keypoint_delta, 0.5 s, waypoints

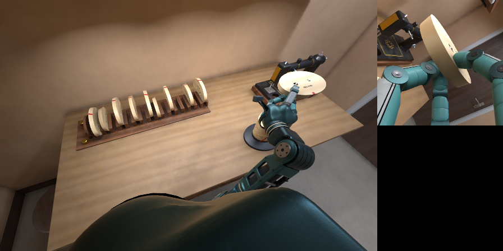R 341 358 385, 59 -6 81, 69 -48 -54, 8, tips 0 -5 152, 22 13 152, -5 3 151. Base. Head -36 54. Camera 695, 0 81 59, 100 0 0

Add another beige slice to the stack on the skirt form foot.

R496599503491507508522486479t500529478i462478471m533481468 B500500500
